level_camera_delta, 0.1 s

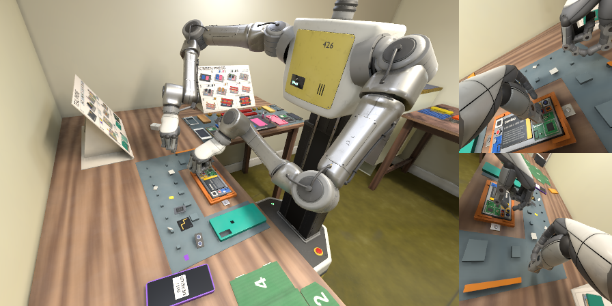R -195 476 735, 0 100 0, 0 0 -100, 0, tips 19 44 122, 20 57 123, 7 47 73, -11 45 65. L -75 494 633, -10 99 10, 81 2 58, 3, tips 17 -37 122, 19 -65 123, 7 -47 76, -11 -43 69. Base. Camera 528, 4 54 84, 100 -7 0

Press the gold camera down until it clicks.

R500500500500500500500t500502499i500498499m500500500r500500500 L500500500500500500499t500498500i500500500m500500504r500500501 B500500500
